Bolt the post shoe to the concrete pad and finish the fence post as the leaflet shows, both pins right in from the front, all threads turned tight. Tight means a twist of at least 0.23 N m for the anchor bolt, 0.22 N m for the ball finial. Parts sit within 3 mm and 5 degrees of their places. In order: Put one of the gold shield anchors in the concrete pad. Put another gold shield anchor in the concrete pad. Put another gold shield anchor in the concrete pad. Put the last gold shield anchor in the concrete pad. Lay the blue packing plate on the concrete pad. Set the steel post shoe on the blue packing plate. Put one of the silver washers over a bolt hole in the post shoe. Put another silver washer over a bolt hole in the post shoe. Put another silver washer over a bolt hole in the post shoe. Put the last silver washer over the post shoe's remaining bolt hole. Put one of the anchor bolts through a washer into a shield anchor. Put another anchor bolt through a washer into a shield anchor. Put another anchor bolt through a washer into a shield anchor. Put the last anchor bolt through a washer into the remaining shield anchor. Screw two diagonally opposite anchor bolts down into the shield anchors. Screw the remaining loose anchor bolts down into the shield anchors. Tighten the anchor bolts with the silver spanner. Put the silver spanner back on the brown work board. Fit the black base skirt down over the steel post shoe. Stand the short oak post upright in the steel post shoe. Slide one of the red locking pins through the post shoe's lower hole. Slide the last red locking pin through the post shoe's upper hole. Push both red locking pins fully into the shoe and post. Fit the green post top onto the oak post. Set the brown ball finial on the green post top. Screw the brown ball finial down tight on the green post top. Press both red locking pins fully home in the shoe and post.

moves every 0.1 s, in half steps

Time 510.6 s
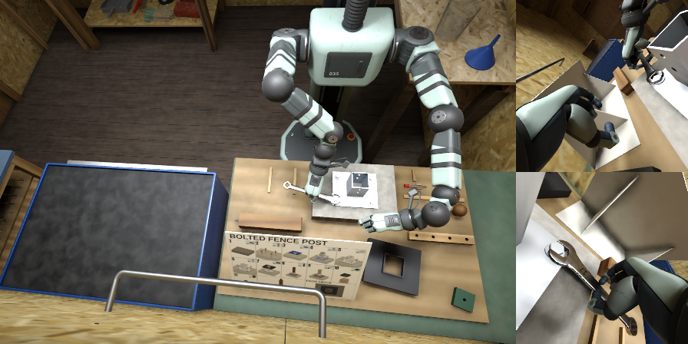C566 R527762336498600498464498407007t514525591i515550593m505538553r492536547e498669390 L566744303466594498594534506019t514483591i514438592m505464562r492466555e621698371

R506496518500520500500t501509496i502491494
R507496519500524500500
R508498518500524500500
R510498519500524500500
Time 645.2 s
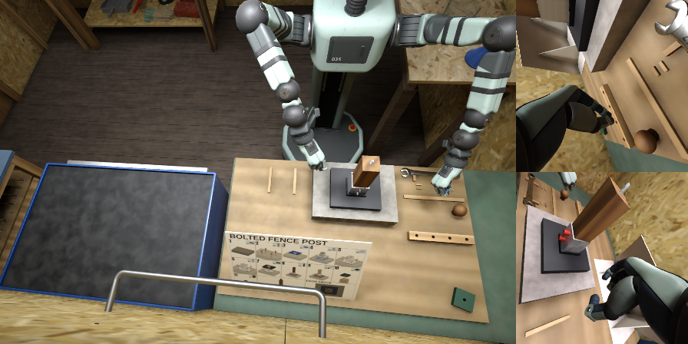C566 R525726352500600499555499416020t514517590i514562592m505536562r492534556e482646430 L640754330541578453586484549000t512468605i514459605m505463559r492466553e647656408

L585500463499480507500e535536496
L573500468500480506500t501494498i501503499m500500499r500500499e526532494
L559500474500484506500e516528490
L548498478499488504500m500500498r500500498e511524491
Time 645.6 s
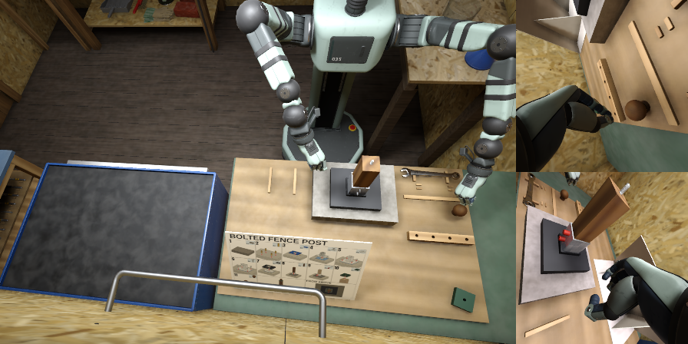C566 R526726352500600499555499416020t514517590i514562592m505536562r492534556e482646430 L656755322543580459579488561000t512466604i515457605m505463559r492466552e653663407

L529498488499492502500e505516494
L508496497t500496499e501508496
hold
Lr500499500
hold
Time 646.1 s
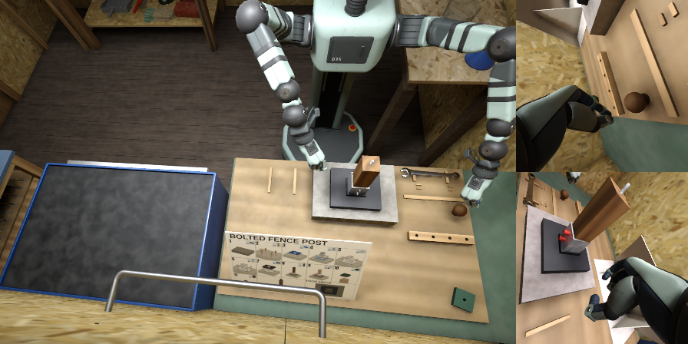C566 R526726352500600499555499416020t514517590i514562592m505536562r492534556e482646430 L658754321544580460577489562000t512466604i515457605m505463558r492465551e654665407

hold
Lt501497498
L496498502i501503498
Li501503499
hold
Li500503499
Lt500497499
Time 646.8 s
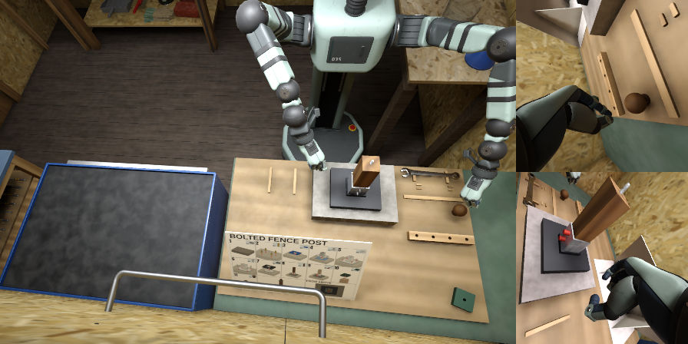C566 R526726352500600499555499416020t514517590i514562592m505536562r492534556e482646430 L658755321544580460577489562000t512466603i516457605m505463558r492465551e654665407

B501500498
B508501489
B519501475
B529502461
